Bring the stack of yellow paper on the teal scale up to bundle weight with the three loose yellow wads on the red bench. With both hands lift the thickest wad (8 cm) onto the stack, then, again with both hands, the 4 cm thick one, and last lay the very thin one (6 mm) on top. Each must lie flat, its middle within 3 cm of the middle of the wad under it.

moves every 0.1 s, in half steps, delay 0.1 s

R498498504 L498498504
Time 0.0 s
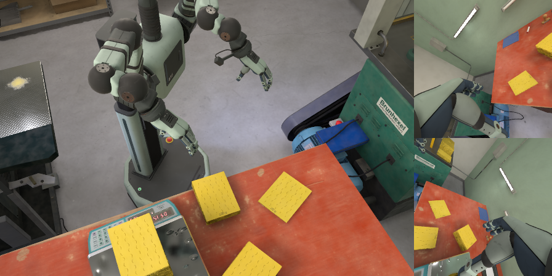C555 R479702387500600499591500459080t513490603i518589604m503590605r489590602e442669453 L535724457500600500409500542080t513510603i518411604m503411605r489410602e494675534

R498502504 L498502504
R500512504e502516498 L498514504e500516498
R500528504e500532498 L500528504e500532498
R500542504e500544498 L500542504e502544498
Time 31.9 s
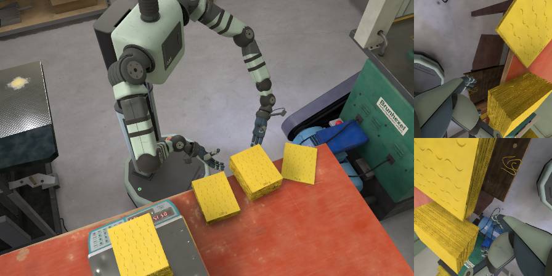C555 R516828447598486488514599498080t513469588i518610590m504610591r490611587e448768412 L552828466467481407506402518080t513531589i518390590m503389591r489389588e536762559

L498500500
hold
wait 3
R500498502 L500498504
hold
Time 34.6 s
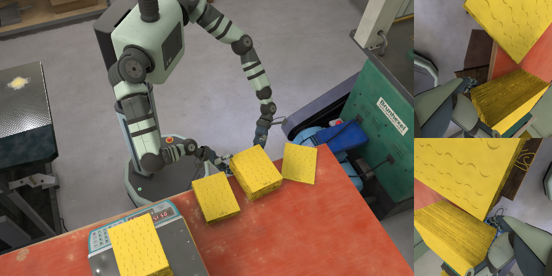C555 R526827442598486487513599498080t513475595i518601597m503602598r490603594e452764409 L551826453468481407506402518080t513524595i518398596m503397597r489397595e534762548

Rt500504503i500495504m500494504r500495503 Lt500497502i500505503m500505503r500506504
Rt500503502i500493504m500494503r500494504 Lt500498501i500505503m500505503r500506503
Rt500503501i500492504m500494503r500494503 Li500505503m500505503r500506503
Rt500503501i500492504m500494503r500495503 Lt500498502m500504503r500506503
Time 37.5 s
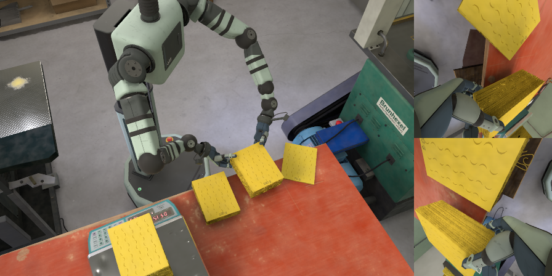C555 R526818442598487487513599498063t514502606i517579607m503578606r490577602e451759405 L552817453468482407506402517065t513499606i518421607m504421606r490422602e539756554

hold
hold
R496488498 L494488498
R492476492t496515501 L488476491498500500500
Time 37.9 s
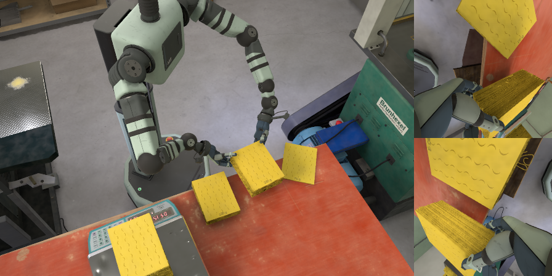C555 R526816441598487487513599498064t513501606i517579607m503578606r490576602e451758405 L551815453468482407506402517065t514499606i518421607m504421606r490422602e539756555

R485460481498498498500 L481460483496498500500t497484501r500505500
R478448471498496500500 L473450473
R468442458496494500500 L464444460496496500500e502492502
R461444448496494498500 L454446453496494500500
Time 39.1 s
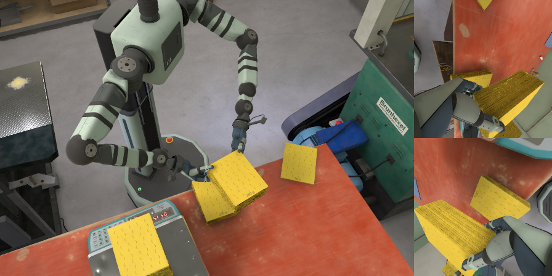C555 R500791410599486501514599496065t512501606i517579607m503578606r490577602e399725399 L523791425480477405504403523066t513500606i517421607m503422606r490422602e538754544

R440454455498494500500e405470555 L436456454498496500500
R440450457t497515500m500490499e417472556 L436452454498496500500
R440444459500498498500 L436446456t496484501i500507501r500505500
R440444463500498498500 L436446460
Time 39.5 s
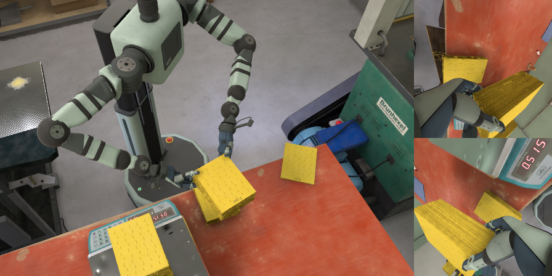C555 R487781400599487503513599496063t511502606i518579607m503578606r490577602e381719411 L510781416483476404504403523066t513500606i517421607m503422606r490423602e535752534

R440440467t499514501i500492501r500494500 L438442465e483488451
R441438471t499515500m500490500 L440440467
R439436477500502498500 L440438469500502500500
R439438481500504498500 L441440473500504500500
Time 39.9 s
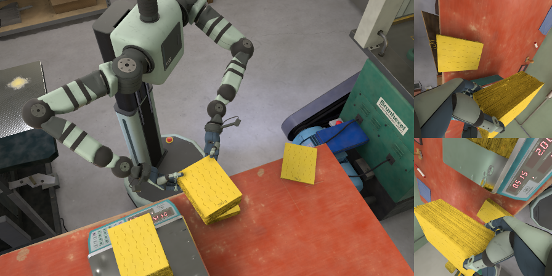C555 R475770393599487503513599496062t511503606i518579607m503577606r490576602e370712424 L498769408482477404504403523065t513500606i517422607m503422606r489423602e532749525

R437438485498506498500 L437440475500506500500i500507500r501506501
R434442490498508498500 L437444477498508498500
R430446496500512498500t500514500i500492501 L435450478498512500500
R428454500500514498500e480464571 L435456482500514500500r500504500
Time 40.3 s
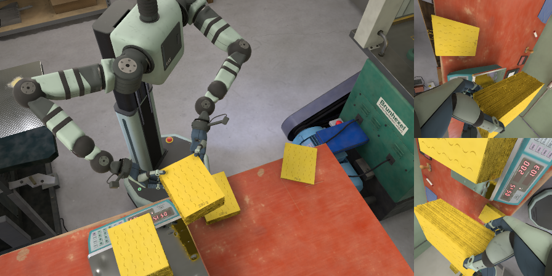C555 R460758389599487496513599495062t512503606i518578607m503577606r490576602e364705438 L485758403476476406505403523065t513500606i517422606m503423606r490424603e528743516

R440470505500512498500e495452550 L447472489500514500500
R456482508500512498500e521418517 L458484492498512500500
R466490508500510498500e551392485 L468494494498510500500
R466490508498510498500e562396473 L468494494500510500500
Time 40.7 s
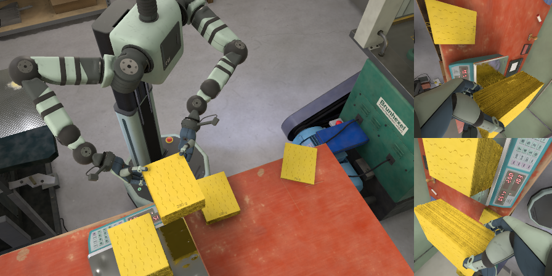C555 R450754389598487488512599494062t512503605i518578607m503577606r490576602e368689444 L475754401468477408507403522065t513500606i517422606m503423606r490424603e525740512

R455496512498512498500e558422473 L460500494500512500500
R445502515498516498500e545448478 L450504495498516500500
R443510517500516498500e529472484 L448512497498516498500
R453514515500514498500e513492485 L456518498500514498500
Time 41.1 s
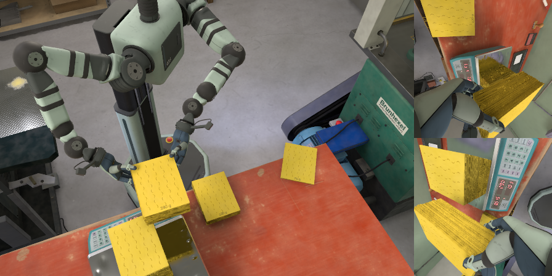C555 R440756391597487478511599492062t513503605i518578607m503577606r490576602e377676440 L466755400458477412509403521065t513500606i517422606m503423606r490424603e521740508

R469518512500510498500e505506480 L470522500500510500500
R483522509498506498500e501514476 L484524501498506500500
R496522506e500520472 L494524502
R500520504e502518470 L498522502i501505501r500505501
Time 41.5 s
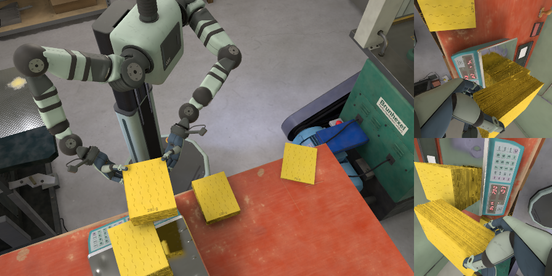C555 R435760392595487473511599491062t513503605i518578607m503577606r490576602e378677436 L462760399454477415510403521065t513500606i517422606m503423606r490424603e519742507

R500514502500500498500e504516472 L498518502500500500500
R500510504e505512478 L498512504
Re503508486 L498506504m500507500r500503500
hold
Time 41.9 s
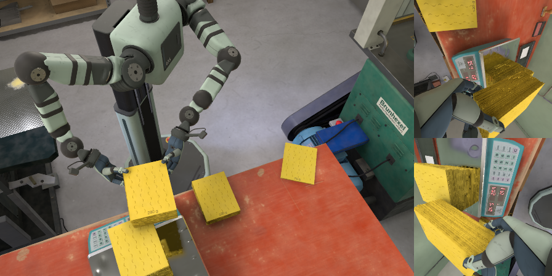C555 R435763392595487473511599492062t513503605i518578607m503577606r490576602e379679432 L462763399453477415511403521065t513500606i518422607m503423606r489424603e519744507

hold
hold
R502498502e503506490 Lt497484501
R502500502e507506482 L498504502
R502504504e507510478 L498508502
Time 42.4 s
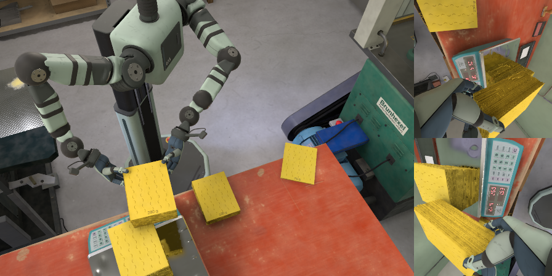C555 R435763392595487473511599492062t513503605i518578607m503577606r490576602e380679430 L462763399453477415511403521065t513500606i518422607m503423606r489424603e519744507

R502506504e505512480 L498508502i500505500
R502506504e503512484 L500508504m501507500
R500504504 L498506504
Rt501515500i499493500r500494501 Lr500504500
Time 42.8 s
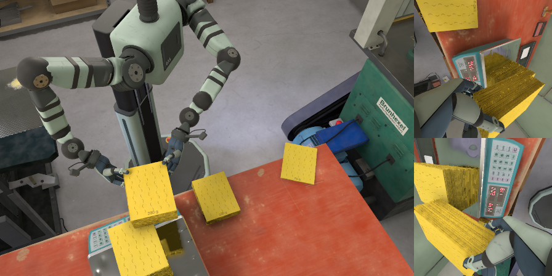C555 R435765392595487473511599491062t512503605i518578607m504577606r490576602e381680428 L462765399453476415511403521065t512500606i518422606m503423606r489424603e519745508

L498502502t498484501
hold
Rr500495500
Rt501518500i500491501m500489499 Lt499488501i500504500m500505500r500503500
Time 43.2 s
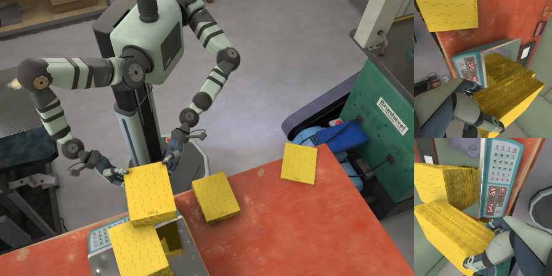C555 R435765392595487473511599491061t512503605i517578606m504577606r490576603e381681428 L462765399453476415511403521064t513500606i518423606m504423606r489424603e518745508

Rt501522499i500489501m500488499r500494500 Lt499496500i500501500m500502500r500501500
Rt502525498i500486500m500485499 Lt499500500i500499500m500499500r500499500
Lt499500500
Lt499500500i500499500m500499500r500499500
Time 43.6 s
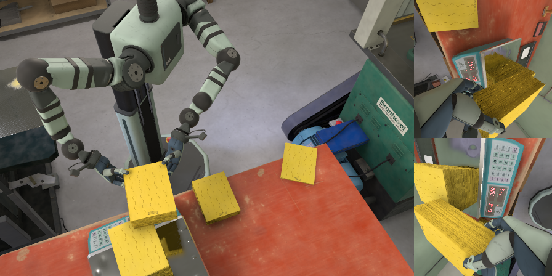C555 R435765392595487473511599491061t512504605i517578606m504577606r490576603e381681428 L462765399453477415511403521068t513503605i518422606m504422606r489423603e518745507

Li500498500m500498500r500498500
Lt499500500i500497500m500496500r500496500
Lt499506498i500492499m500491500r500491500
Lt499513494i500489496m500486497r500486497
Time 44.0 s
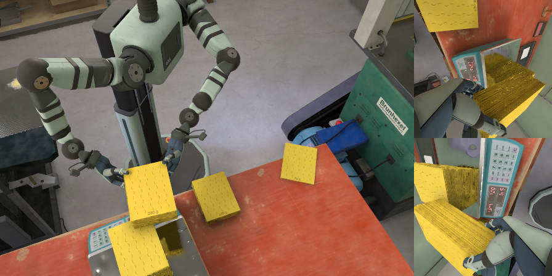C555 R435765392595487473511599491061t513503605i517578606m504577606r490576603e381681427 L462765399454477415511403521074t513505605i518419606m503419606r489420603e518745508

Lt499517491i500487494m500485495r500485495
R500498502 Lt497514492i500491495r500489495
Lt500505497i500491495
Lt501498501i500493496r500497499
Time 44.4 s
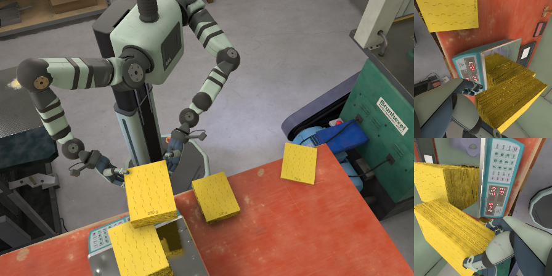C555 R435765392595487473511599491061t513503605i517577606m503576606r490575603e381681427 L462765399454477415510403521080t511522597i518408603m503403602r489404598e518745508

Lt503496502
Li500496497
Li500496497
Lt499500500
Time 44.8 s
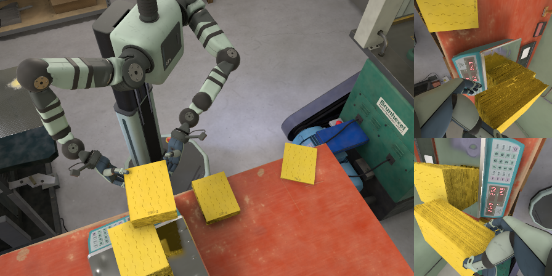C555 R435765392595487473511599491061t512503605i517577606m503576606r490575603e381681427 L462765399454477415510403521080t514519598i518405602m503402601r489402598e518745507

L500498506
R496498498 L505500514
R493496490500498498500 L510504529i500497498
R489496477500496498500 L519508549i500497498
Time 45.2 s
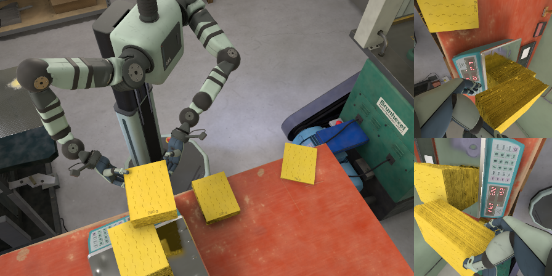C555 R434765391595487473511599491061t512503605i517577606m503576606r490575603e381681427 L462765401454477415510403521080t513518599i518404601m503402601r489402598e520745510

R486496469500496500500 L530514566i500497498
R482496461500494500500 L542524576
R478496457500494498500 L546532579
R476496455502494498500 L548540577502500500500e538526574
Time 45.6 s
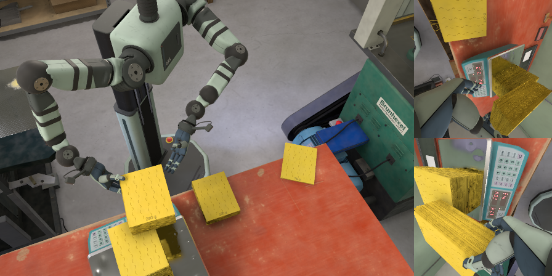C555 R431765384596487477512599492061t513503605i517577606m503576606r490575603e380683426 L470770414454477414510403521080t513519599i517404601m503402601r489402598e530749523

R476496455500494498500 L550544573
R477498453500494498500 L552548573
R478498455500494498500 L552548573
R478498457500494500500 L552548571500502500500
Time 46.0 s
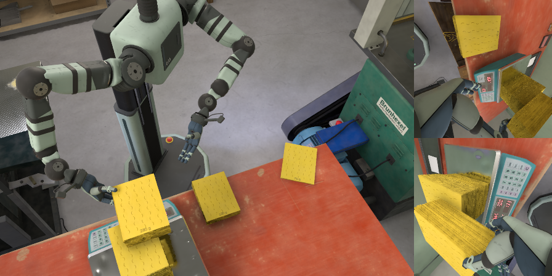C555 R427765373597486481513599493061t513503605i517577606m503576606r490575603e378689424 L481779429454478414510403520080t513519599i517404601m503402601r489402598e537753539

R480498457500494500500 L552550571
R480498459500496498500 L552554567502500500500
R484498465500496498500 L549556563e503514564
R486498471 L547558559502500498500e499514556
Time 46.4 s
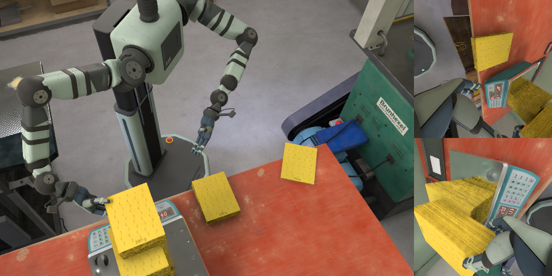C555 R423765364598486486513599493061t513503605i517577606m503576606r490575603e377695422 L492790443454479414510402519080t513519599i517404601m503402601r489402598e539755554

R489498479500498500500 L539554550
R491498487500498500500 L530540536
R494498492 L519526523
R496500496500500498500 L509512513
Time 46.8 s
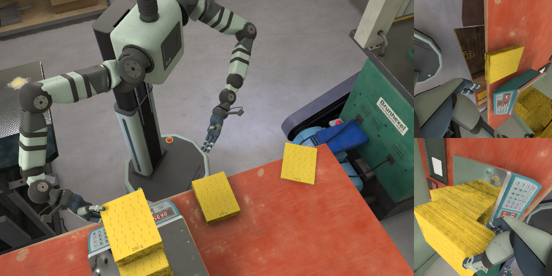C555 R421765360598487488513599493061t513503605i517577606m503576606r490575603e376699421 L500801451453479414509402518080t513519599i517404601m503402601r489402598e539757561

hold
hold
Rt500526498i499488500m500487499r501494500
R500498504500500500500t500520499i500491500m500490499r501496500
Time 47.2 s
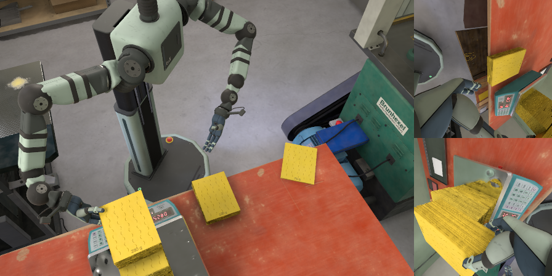C555 R421765359598486488513599494061t513503605i517577606m503576606r490575603e376699421 L501802452453480414509402518080t513519599i517404601m503402601r489402598e539757562

Rt500507500i500497500m500497500r500499500 L500502504
R498496504t501500500i500501500m500501500r499500500 L502504508
R498494504t500500501r500501500 L507510512
R498492504i500501500r500501500 L509514515
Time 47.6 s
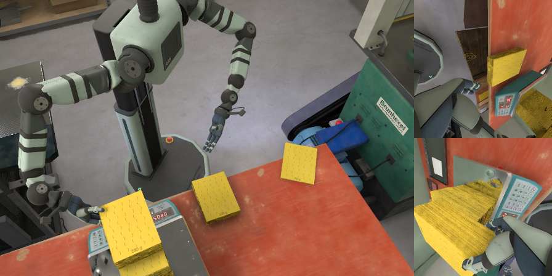C555 R421765359598487488512599494066t513500605i517579606m503578606r489576603e376699421 L501802453453480414509402518080t513519599i517404601m503402601r489402598e539757563

R500492504t500501500m500500501r500501500 L513518517
R500492504t500500501i500502500m500502500r500502500 L513520519
R500490502t500496499i500504500m500508499r500509500 L515520519502500500500
R500490504t500490498i500511498m500513498r500514499 L513520519
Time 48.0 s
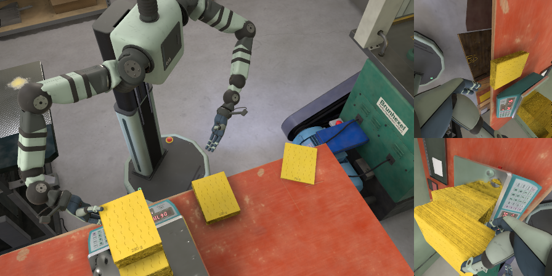C555 R421764359598487488513599494072t513497605i517582605m503581607r490580603e376698421 L504806456453480414509402518080t513519599i517404601m503402601r489402598e539758565

R500492504t500486495i501515494m500516495r500516496 L515520519
R500492504t500487494i501517491m500512494r500512495 L515520521
R500494502t499490494i500511493m500508494r500508495 L513518519
Rt497495497i500503497r500505496 L513520519
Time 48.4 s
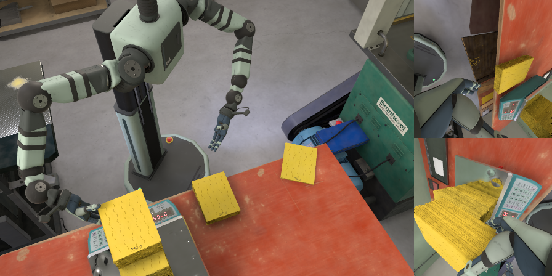C555 R421762359598486488513599494080t513482600i518600599m503598601r489597599e376697421 L507811459453480414509402517080t513519599i517403601m503402601r489402598e538758567

R496498506t498498499 L513520519i500498498
R489498511i500498501r500501499 L515520519i500498498
R481498521t501499499 L513518519
R472498529t502499499 L513518519
